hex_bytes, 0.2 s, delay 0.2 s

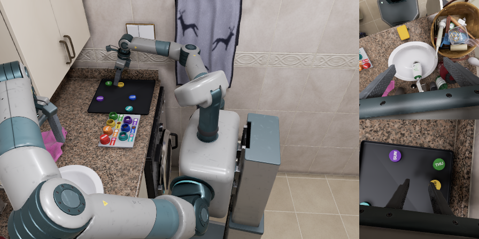R -372 958 1398, -34 94 3, 10 1 99, 51. L -377 618 533, 0 100 0, -22 0 -98, 128. Base. Camera 1918, -1 67 74, 100 1 0

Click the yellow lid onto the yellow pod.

7DF8578977E680C84E9A6800800800800800800000800800800
